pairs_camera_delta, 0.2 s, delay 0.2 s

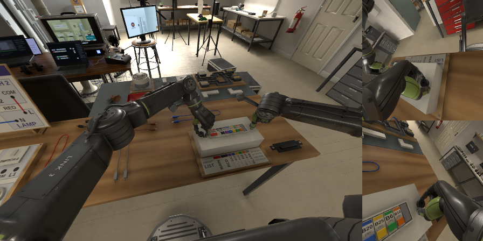R 345 20 621, 0 69 72, 64 -55 53, 10, tips 13 29 124, 15 64 126, 7 45 63, -10 42 56, -22 42 51. L 91 59 585, 0 68 73, -79 -45 42, 10, tips 18 -29 124, 16 -64 126, 7 -45 63, -10 -43 56, -22 -41 51. Camera 563, 0 -69 -73

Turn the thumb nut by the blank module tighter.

R: position x=+0 y=-1 z=+1 rotation rx=-0.3 ry=-13.5 rz=-14.1 grip=+10 thumb thumb_x=+1 thumb_y=-8 thumb_z=+0 index index_x=+0 index_y=+8 index_z=+0 middle middle_x=+0 middle_y=-2 middle_z=+3 ring ring_x=+0 ring_y=-2 ring_z=+3 little little_x=+0 little_y=-1 little_z=+1 | L: position x=-1 y=+0 z=+0 rotation rx=+0.3 ry=-9.6 rz=-10.2 grip=+10 thumb thumb_x=+0 thumb_y=+8 thumb_z=+0 index index_x=-1 index_y=-8 index_z=+0 middle middle_x=+0 middle_y=+0 middle_z=+2 ring ring_x=+0 ring_y=+2 ring_z=+3 little little_x=+0 little_y=+1 little_z=+3
